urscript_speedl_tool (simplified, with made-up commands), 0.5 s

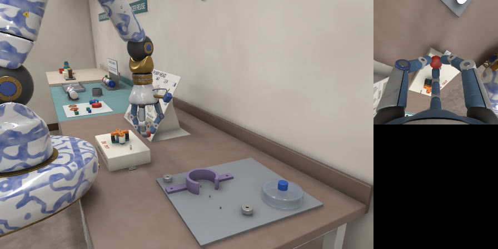R -132 291 823, 1 100 -1, -89 0 -46, 22, tips 0 -18 146, 16 10 146, -17 10 146. Base. Camera 411, -1 31 95, 100 2 0

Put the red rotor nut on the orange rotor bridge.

speedl(in_tool([-0.152, 0.062, -0.024, 0.00, 0.00, -0.71]), a=5)
rq_move(242)
set_thumb([0.000, 0.000, 0.000])
set_index([0.001, -0.002, 0.000])
set_middle([-0.001, -0.002, 0.000])
set_base([0.000, 0.000, 0.000])
